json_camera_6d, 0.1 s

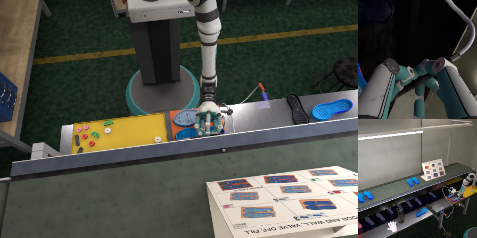R 123 75 974, -4 96 -28, -69 -22 -69, 16, tips 0 -10 139, 11 -9 141, 9 17 143, -8 18 144, -11 -9 141. Base. Camera 1035, 0 -43 -90
{"arm": {"position": [0.123, 0.075, 0.974], "rotation": [0.726, -0.163, -0.668, -0.686, -0.225, -0.692], "gripper": 0.016, "thumb": [0.000, -0.010, 0.139], "index": [0.011, -0.009, 0.141], "middle": [0.009, 0.017, 0.143], "ring": [-0.008, 0.018, 0.144], "little": [-0.011, -0.009, 0.141]}, "base": [0.000, 0.000, 0.000]}

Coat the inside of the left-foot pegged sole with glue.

{"arm": {"position": [0.159, 0.060, 0.967], "rotation": [0.626, -0.192, -0.756, -0.779, -0.197, -0.595], "gripper": 0.001, "thumb": [0.001, -0.001, 0.132], "index": [0.001, 0.017, 0.127], "middle": [0.008, -0.016, 0.123], "ring": [-0.008, -0.015, 0.123], "little": [-0.002, 0.012, 0.130]}, "base": [0.000, 0.000, 0.000]}
